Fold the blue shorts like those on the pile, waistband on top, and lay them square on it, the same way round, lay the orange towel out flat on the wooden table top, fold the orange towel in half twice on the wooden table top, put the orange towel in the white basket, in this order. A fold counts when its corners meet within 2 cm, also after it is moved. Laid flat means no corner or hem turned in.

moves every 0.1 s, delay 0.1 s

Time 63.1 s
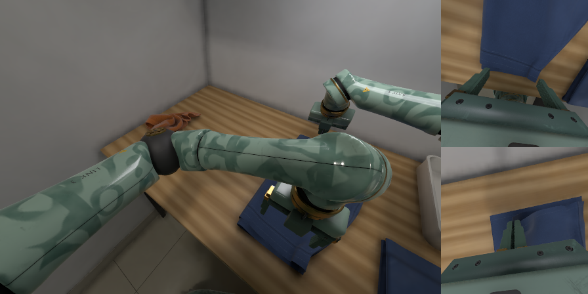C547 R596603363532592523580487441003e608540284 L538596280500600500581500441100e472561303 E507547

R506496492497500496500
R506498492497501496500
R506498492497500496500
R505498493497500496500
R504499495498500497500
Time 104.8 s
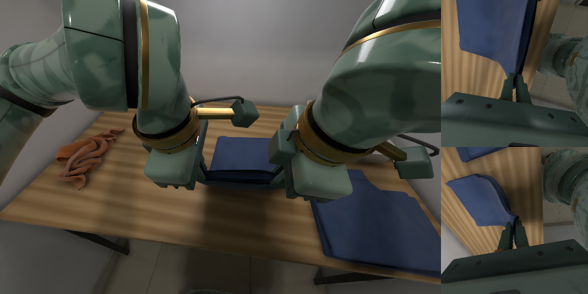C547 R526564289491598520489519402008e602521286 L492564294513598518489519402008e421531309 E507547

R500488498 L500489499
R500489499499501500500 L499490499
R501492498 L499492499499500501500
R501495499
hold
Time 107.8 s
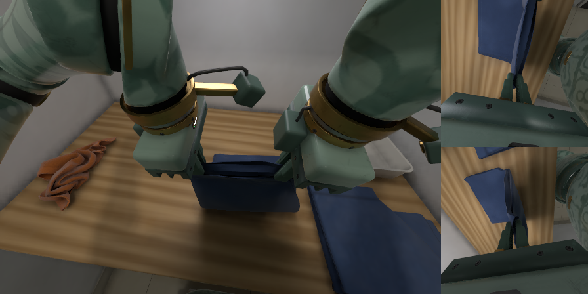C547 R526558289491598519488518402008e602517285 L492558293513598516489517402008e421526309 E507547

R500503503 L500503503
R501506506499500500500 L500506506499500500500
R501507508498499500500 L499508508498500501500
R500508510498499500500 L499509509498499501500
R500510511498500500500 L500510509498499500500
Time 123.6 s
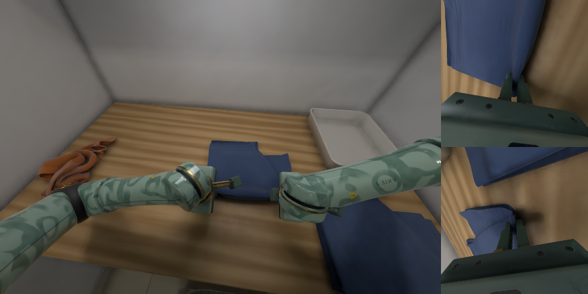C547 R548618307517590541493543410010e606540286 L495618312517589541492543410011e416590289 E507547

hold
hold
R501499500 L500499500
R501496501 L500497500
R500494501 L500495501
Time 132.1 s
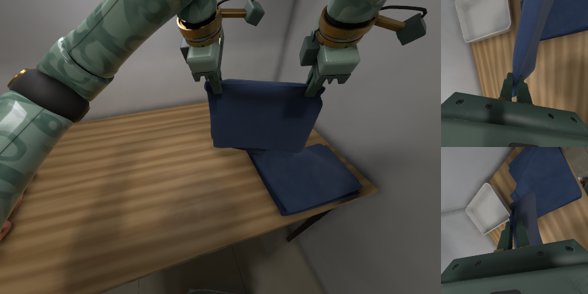C547 R552548339517592536492538408010e602503281 L499548344517592536492538408010e428536311 E507547

B492505468
B496503482
hold
hold
hold
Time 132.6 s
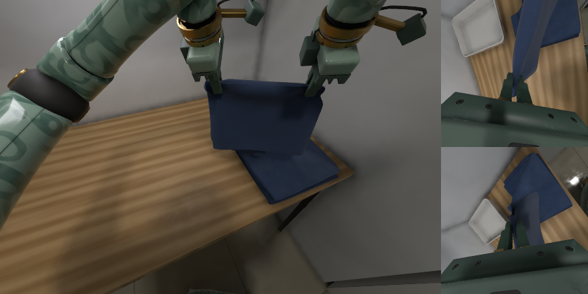C547 R552548339517592536492538408009e603503277 L499548344517592536492538408010e430536312 E507547

hold
hold
hold
hold
hold
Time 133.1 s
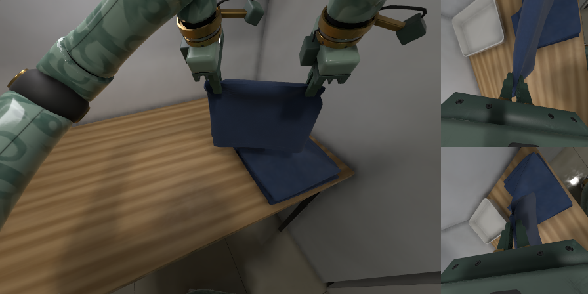C547 R552548339517592536492537408009e603503277 L499548344517592536492538408010e430536312 E507547

hold
hold
hold
hold
hold
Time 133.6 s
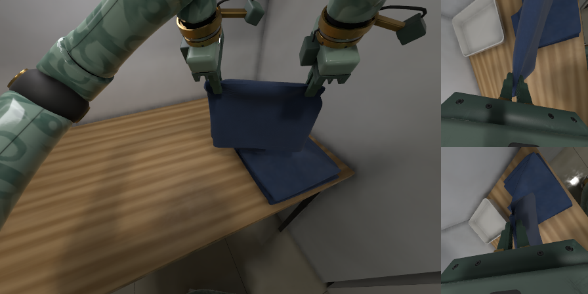C547 R552548339517592536492537408009e603503277 L499548344517592536492538408010e430536312 E507547

hold
hold
hold
hold
hold
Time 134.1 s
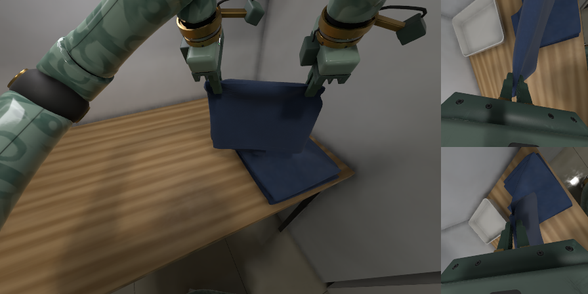C547 R552548339517592536492537408009e603503277 L499548344517592536492538408010e430536312 E507547

hold
hold
hold
hold
hold
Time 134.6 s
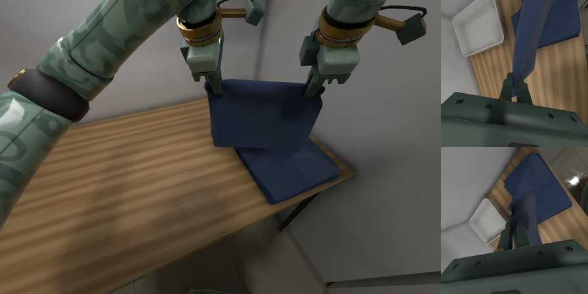C547 R552548339517592536492537408009e603503277 L499548344517592536492538408010e430536312 E507547

hold
hold
hold
hold
hold
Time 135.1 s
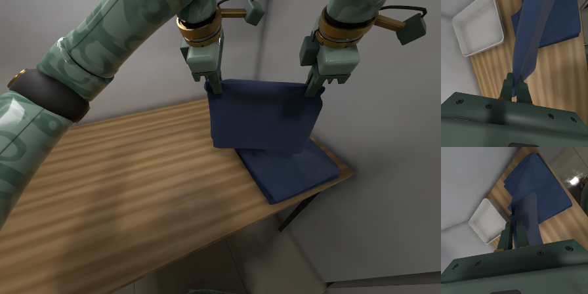C547 R552548339517592536492537408009e603503277 L499548344517592536492538408010e430536312 E507547

hold
hold
hold
hold
hold
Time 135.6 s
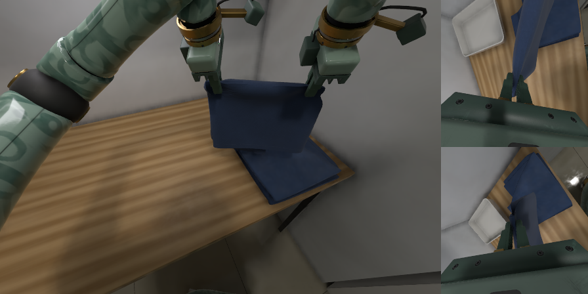C547 R552548339517592536492537408009e603503277 L499548344517592536492538408010e430536312 E507547

hold
hold
hold
hold
hold
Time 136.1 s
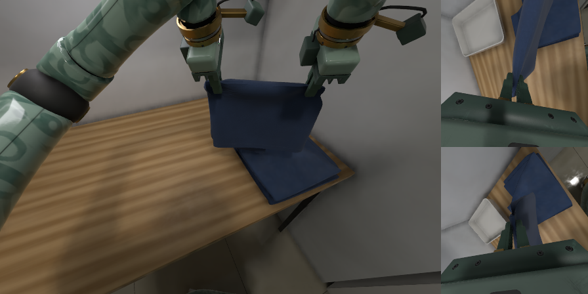C547 R552548339517592536492537408009e603503277 L499548344517592536492538408010e430536312 E507547

hold
hold
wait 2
R502499503501499500500 L501499501501499500500
R503499508501498500500 L503499503501497500500
R505499512501497500500 L504499505501496500500
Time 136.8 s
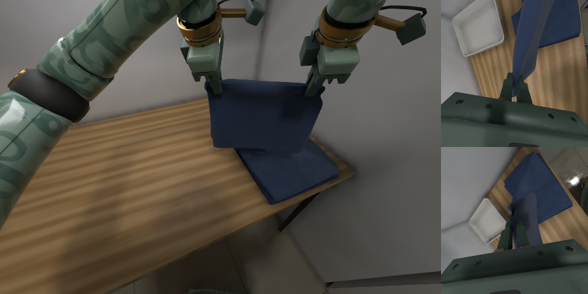C547 R553548339516592536493538408009e603503277 L499548344517592536492538408010e430536312 E507547

R506499513502496499500 L505499506502496500500
R506499515503496499500 L506500506502495500500
R507499517503495500500 L507499507503495500500
R508499519503494500500 L507499509503495500500
R508499520503494500500 L507499509503494500500
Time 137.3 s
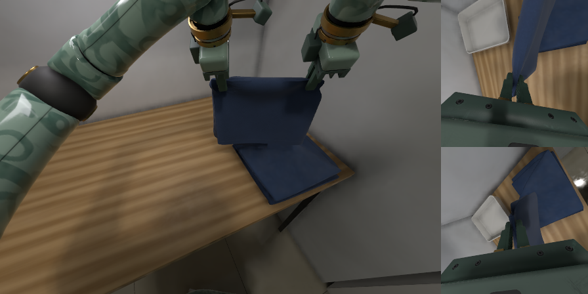C547 R555548347515591540499540408009e603505278 L501548348514591540500540408010e434536312 E507547

R508499521503494500500 L508499509503494500500
R508499522503494500500 L509499509503494500500
R508499522503494500500 L509499510503493500500
R508499522504493501500 L509499511503493500500
R508499523504493501500 L509499510503493500500
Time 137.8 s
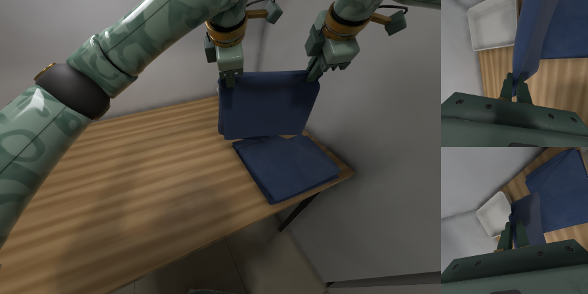C547 R560549360509589545511544411010e603508280 L506549354508589546511545411010e441535312 E507547

R509499523504494500500 L510499510503493500500e517503499
R508499522503494500500 L510499510504494500500e517503499
R507499522503493501500 L509500510504494501500
R506499522503493501500 L509499510503494501500
R507499520503494500500 L509499510503494500500
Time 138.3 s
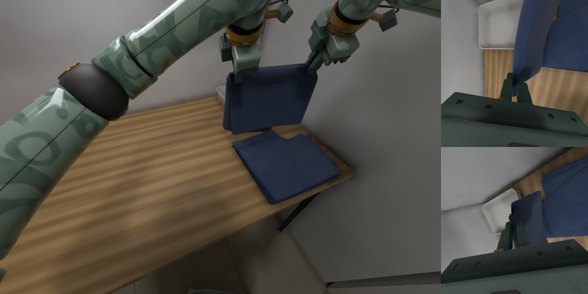C547 R564549373501586550522549415010e601513284 L512549360501586551522549416010e450534312 E507547

R506499518503495500500 L509499509503494500500
R505498517503495501500 L508499508503495501500
R505498516503495501500 L507498507502495501500
R504499514503496500500 L506499506502496500500
R504499512502497500500 L505499505502497500500
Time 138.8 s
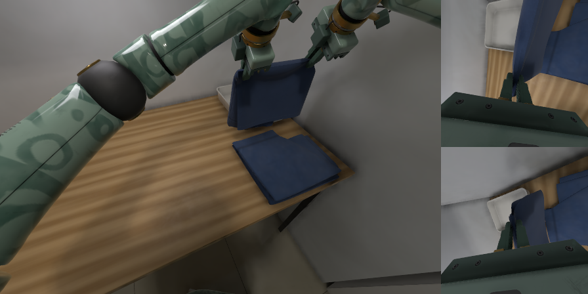C547 R567549382495584553529552420009e597516287 L516549365495584554529553420010e459533310 E507547

R503499509502497500500 L504499504502497500500
hold
R501498501
hold
hold
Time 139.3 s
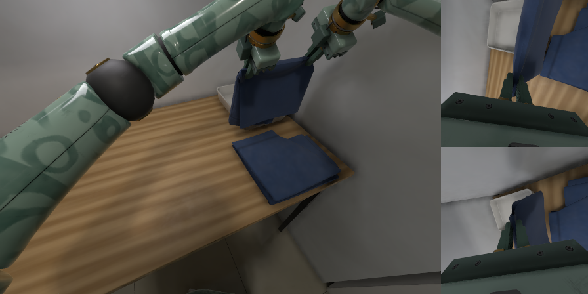C547 R568549388492583555533555423009e594518289 L518549367492583555533554423010e462532309 E507547

hold
hold
hold
hold
hold
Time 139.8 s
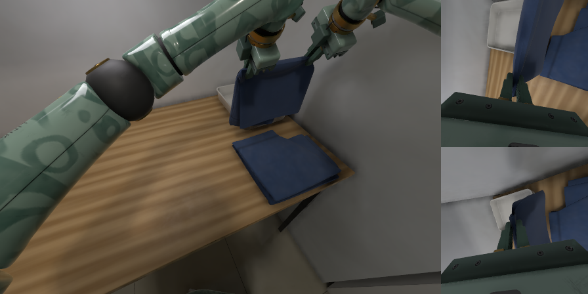C547 R568549388492583555533555423009e594518289 L518549367492583555533554423010e462532309 E507547

hold
hold
hold
hold
hold
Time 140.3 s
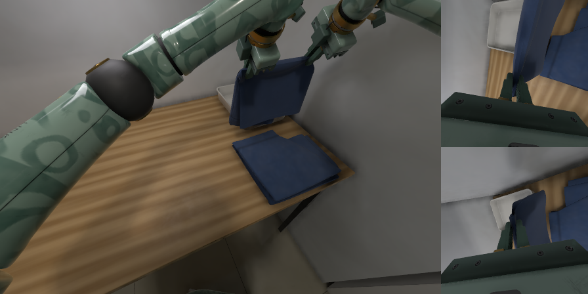C547 R568549388492583555533555423009e594518289 L518549367492583555533554423010e462532309 E507547

hold
hold
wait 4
R500502499 L500502499
R500506498 L500506499
R500509498 L500509498
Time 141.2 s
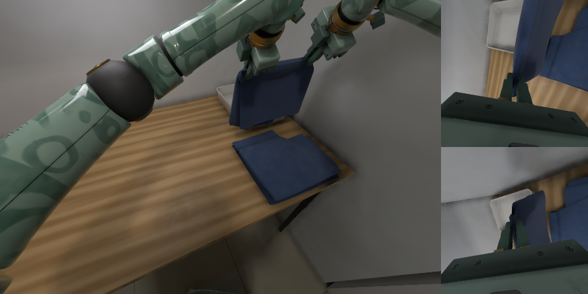C547 R568550388492583555533555423009e594518289 L518550367492583555533554423010e462533309 E507547

R500509498 L499510497
R500510497 L499510496
R500512496 L500511496
R501513496 L501513496
R501513495 L501514495
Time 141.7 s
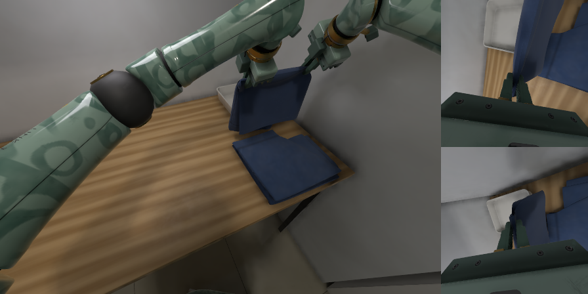C547 R568557386492583555533555423009e597521289 L518557366492583555533554423010e461537310 E507547

R501515494 L501514493
R502515492 L501515491
R503514490 L502514490
R505512489 L504512489
R506509487 L505509486
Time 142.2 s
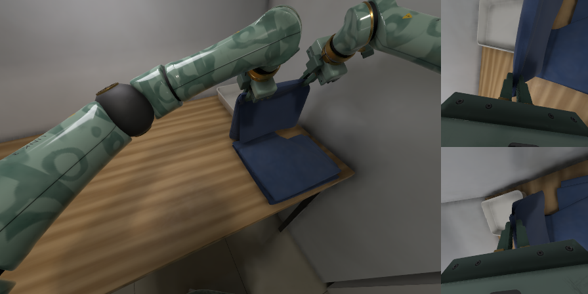C547 R570565382492583555533555423009e603525286 L520565362492583555533555423010e459542310 E507547

R507507484 L506507484
R508505481 L507506481
R509505480501500500500 L508506479500500501500
R509505479 L507506479501500501500
R509506480501500501500 L507506480
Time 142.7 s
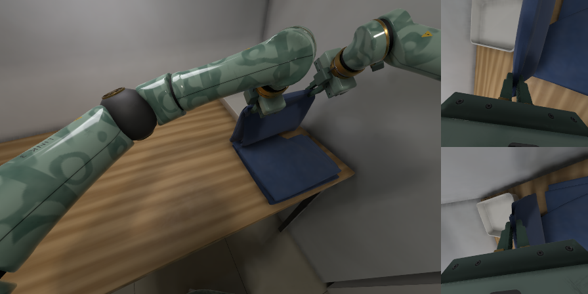C547 R574569373492582556533556423009e612527280 L524569353492582556532555423010e460544310 E507547

R508507481 L507508480
R508509482 L507509481500499501500e506504498
R508511482 L506511482
R508512483501500500500 L506512483
R507512483 L506512482501500500500
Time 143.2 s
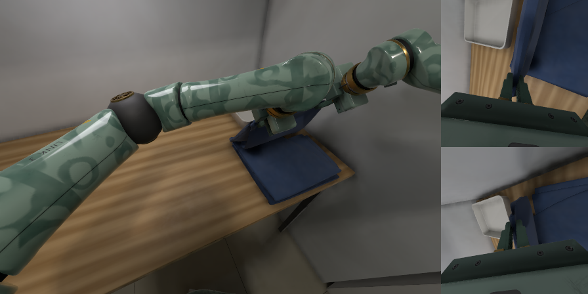C547 R578575363491582557532557424009e621530271 L528575343491582557532556424010e462545309 E507547

R507513484 L506513483
R507513485 L505514484
R507514485 L505514484
R507513485 L505513485
R507513486501500500500 L505513486
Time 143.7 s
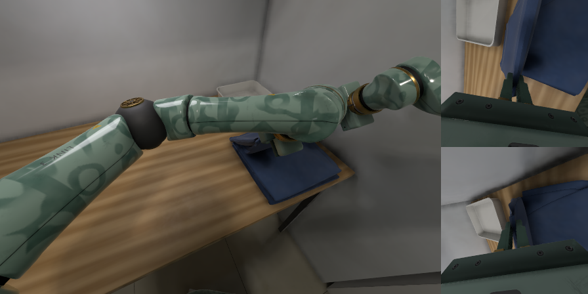C547 R581581356490581557532557424009e627534264 L531582336491581558532557425010e465548308 E507547

R507514487 L505513486
R507513488 L505513486
R506512489 L504513487
R506512489 L503512488e505509496
R505512490 L503512489
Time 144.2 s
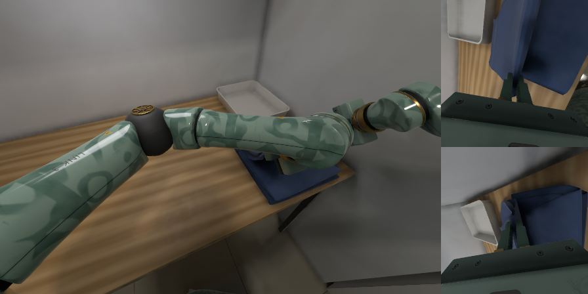C547 R584590348490581558532558425009e631537258 L535590328491581558532557425010e468551307 E507547

R505512491 L503511490
R505511491 L503511490
R505510492 L503510491
R505509493 L502509492
R504508494 L502509493
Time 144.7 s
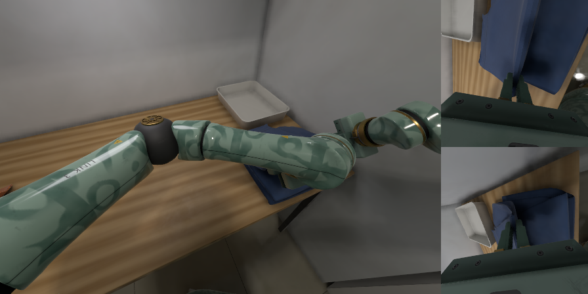C547 R586596344490581558532558425009e633540253 L537596324491581558532557425010e471555305 E507547

R503508495 L502508494
R503507496 L501506495
L500503497
R502500499
hold
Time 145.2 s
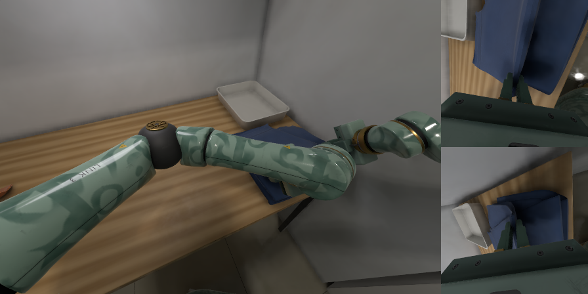C547 R587600341490581558532558425009e634541251 L538600321491581558532557425010e472557304 E507547

hold
R502499498 L500499497
R503500496 L501500494
R505500494 L502500492
R505500493 L503500492
R506501492 L503501491
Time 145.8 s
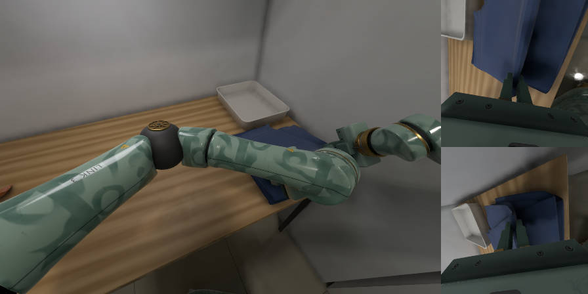C547 R588600339490581558532558425009e635541249 L539600319491581558532557425010e473557304 E507547

R506502492 L503502491
R505503492 L503502491
R505504492 L502503491
R505505492 L502505491
R505507493 L503507492
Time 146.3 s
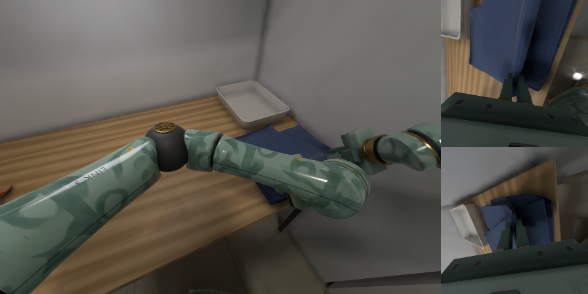C547 R590602335490581558532558425009e636542245 L541602315491581558532558425010e476557302 E507547

R505509494500501499500 L502509493
R504509495 L501510494e502510496
R503509496 L501509495
R503509498 L501508497
R503508499 L500508498
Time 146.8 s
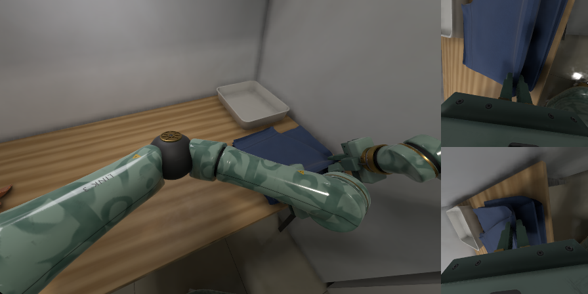C547 R591606332490581558532558425009e637543242 L542606312491581558532558425010e478560300 E507547

R502507500 L499508498
R502506500 L499507499
R502506500 L499506499
L499505500
hold
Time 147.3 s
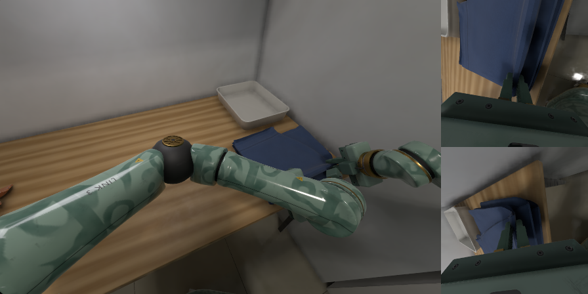C547 R592610332490581558532558425010e637545243 L542610312491580559532558425010e478563300 E507547

hold
R501498502499500500510 L498500501498500500510
R501495503500500500516 L498497502498500500516
R500493503 L499496501
R500493501500500499514 L499495500499500500515
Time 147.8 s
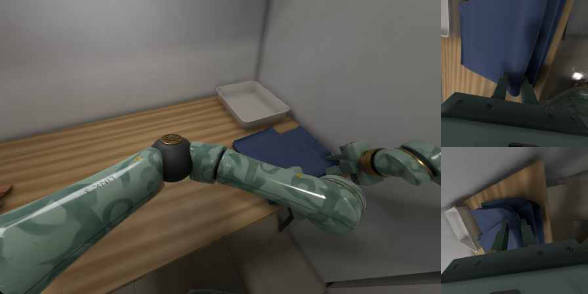C547 R592609332490581558532558425026e637544243 L542609312491581558532558425025e478562300 E507547

R500493500 L499494500
R500494500500500500515 L500495500500500500515
R500494499 L501494499
R501495497500500500515 L501495497500500500515
R501495496 L501495496
